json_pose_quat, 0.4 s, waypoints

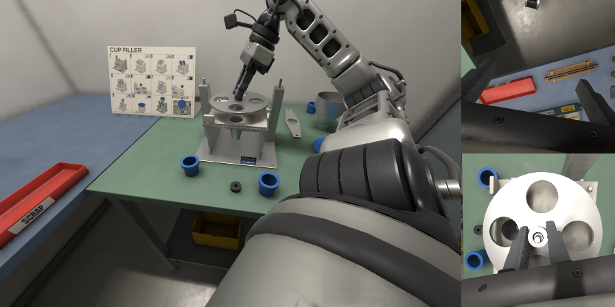R 354 -428 192, 30 29 -91, 71 -71 1, 23. L 287 184 357, 0 0 -100, 0 100 0, 110. Base. Head -51 40. Camera 93 -67 340, 48 -60 -64, -78 -62 0
{"right": {"position": [0.354, -0.428, 0.192], "rotation": [0.077, -0.903, -0.374, -0.199], "gripper": 0.023}, "left": {"position": [0.287, 0.184, 0.357], "rotation": [0.000, 0.000, -1.000, 0.000], "gripper": 0.110}, "base": [0.000, 0.000, 0.000], "head": [-0.897, 0.697]}

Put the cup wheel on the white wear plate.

{"right": {"position": [0.354, -0.428, 0.190], "rotation": [0.077, -0.904, -0.371, -0.200], "gripper": 0.044}, "left": {"position": [0.287, 0.185, 0.357]}}
